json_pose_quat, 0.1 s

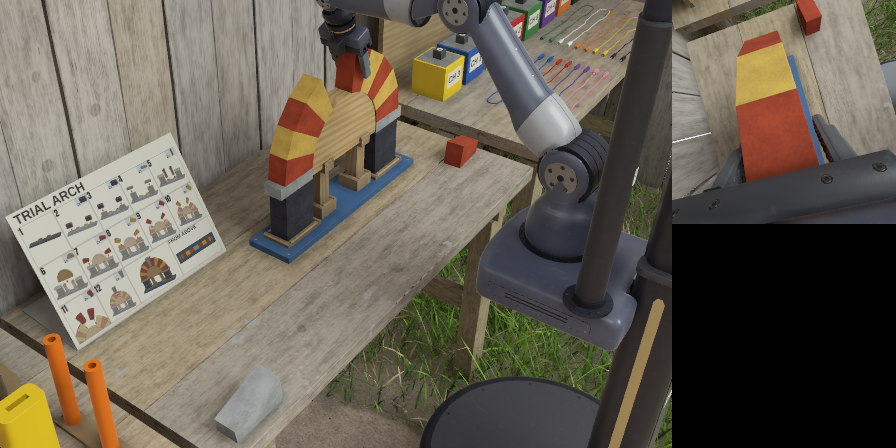R 657 -118 348, -1 -35 -94, -100 1 0, 66. Base. Camera -348 1350 1197, 47 -66 -59, -81 -59 1
{"arm": {"position": [0.657, -0.118, 0.348], "rotation": [0.129, 0.693, -0.699, 0.125], "gripper": 0.066}, "base": [0.000, 0.000, 0.000]}

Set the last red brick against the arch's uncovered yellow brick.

{"arm": {"position": [0.656, -0.118, 0.350]}}
